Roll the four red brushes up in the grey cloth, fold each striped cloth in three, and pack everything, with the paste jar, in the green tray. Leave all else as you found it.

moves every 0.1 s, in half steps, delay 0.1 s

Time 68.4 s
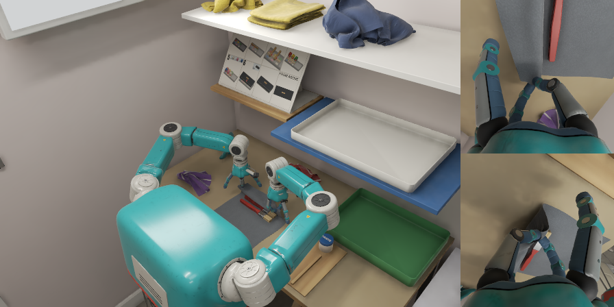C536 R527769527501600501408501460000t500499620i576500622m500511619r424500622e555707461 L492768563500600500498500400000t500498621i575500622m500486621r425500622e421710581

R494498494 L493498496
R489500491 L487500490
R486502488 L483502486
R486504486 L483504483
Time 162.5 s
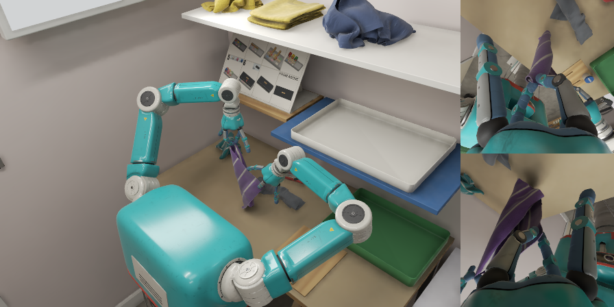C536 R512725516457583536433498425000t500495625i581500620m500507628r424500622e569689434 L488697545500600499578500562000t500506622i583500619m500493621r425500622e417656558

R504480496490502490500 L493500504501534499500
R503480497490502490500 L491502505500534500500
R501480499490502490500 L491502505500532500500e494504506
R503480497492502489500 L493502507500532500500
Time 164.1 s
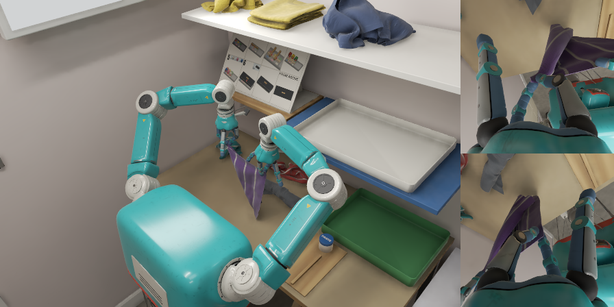C536 R513710517486598512429499429000t500495625i581500620m500507628r424500622e551672448 L482701551500600499594500466000t500506622i583500619m500493621r425500622e412664565

R496482504490502490500 L491502505500534500500
R496482507490500490500 L491502505501534499500
R496480504492500489500 L491500505501532499500
R497480503493502490500 L493500504500530500500
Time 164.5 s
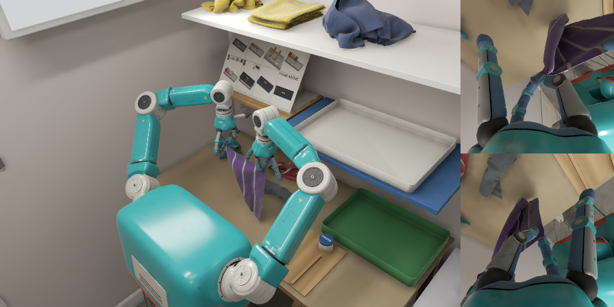C536 R513706519494600505428499430000t500495625i581500620m500507628r424500622e545669452 L481702553500600500582500443000t500506622i583500619m500493621r425500622e411666567

R497484503493502493500 L493502504500526500500
R497488503494502494500 L494502506500522500500
R497490503494500494500 L496498504500516500500
R497492500 L497496500500508500500
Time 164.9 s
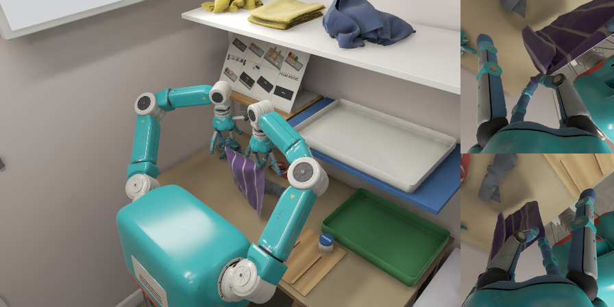C536 R512704519499600501427500431000t500495625i581500620m500507628r424500622e540667455 L480703554500600500571500429000t500506622i583500619m500493621r425500622e410668568

hold
L499498499
hold
hold
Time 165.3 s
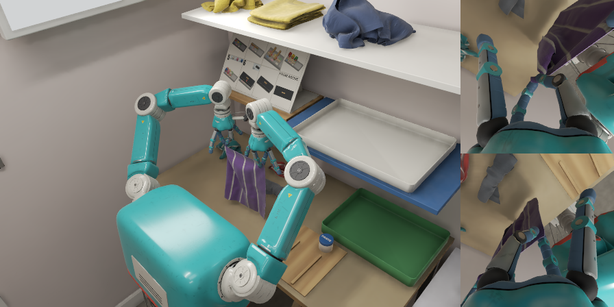C536 R512703519500600500428500431000t500495625i581500620m500507628r424500622e539667455 L480703554500600500569500428000t500506622i583500619m500493621r425500622e410668568

hold
hold
hold
hold
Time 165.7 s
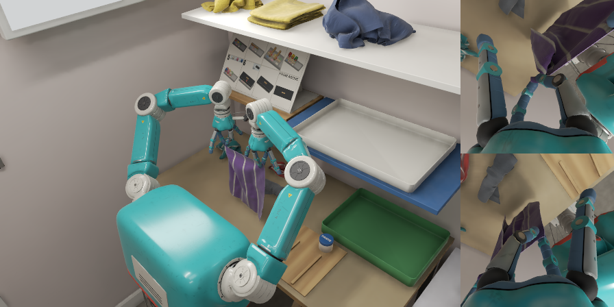C536 R512703519500600500428500431000t500495625i581500620m500507628r424500622e539667455 L480703554500600500569500428000t500506622i583500619m500493621r425500622e410668568

hold
hold
hold
hold
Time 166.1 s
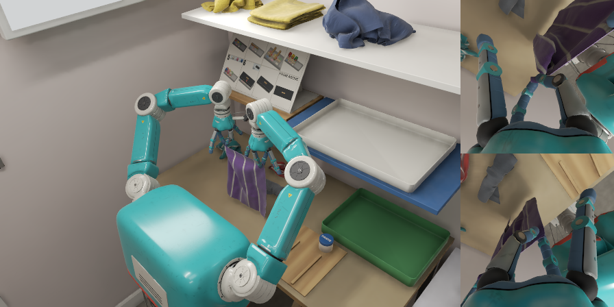C536 R512703519500600500428500431000t500495625i581500620m500507628r424500622e539667455 L480703554500600500569500428000t500506622i583500619m500493621r425500622e410668568

hold
hold
hold
hold
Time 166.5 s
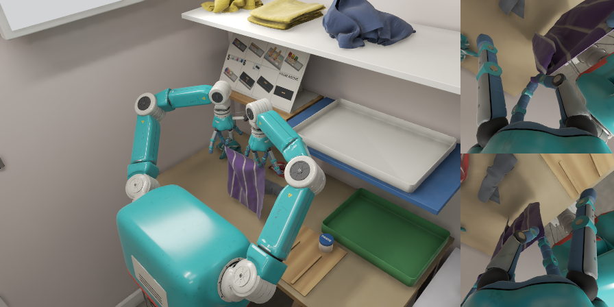C536 R512703519500600500428500431000t500495625i581500620m500507628r424500622e539667455 L480703554500600500569500428000t500506622i583500619m500493621r425500622e410668568

hold
hold
hold
hold
